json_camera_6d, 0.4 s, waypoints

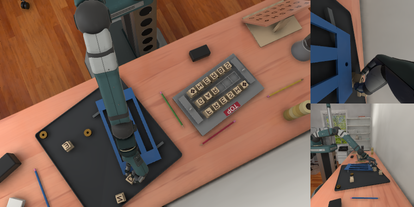R -87 280 1025, -35 67 66, 77 61 -20, 13, tips 15 26 124, 15 64 126, 6 44 73. Base. Camera 1849, 0 -24 -97
{"arm": {"position": [-0.087, 0.280, 1.025], "rotation": [0.533, -0.434, 0.727, 0.768, 0.607, -0.201], "gripper": 0.013, "thumb": [0.015, 0.026, 0.124], "index": [0.015, 0.064, 0.126], "middle": [0.006, 0.044, 0.073]}, "base": [0.000, 0.000, 0.000]}

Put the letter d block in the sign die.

{"arm": {"position": [-0.088, 0.282, 1.025], "rotation": [0.852, -0.389, 0.351, 0.486, 0.836, -0.253], "gripper": 0.009, "thumb": [0.015, 0.028, 0.124], "index": [0.015, 0.062, 0.125], "middle": [0.006, 0.043, 0.073]}, "base": [0.000, 0.000, 0.000]}
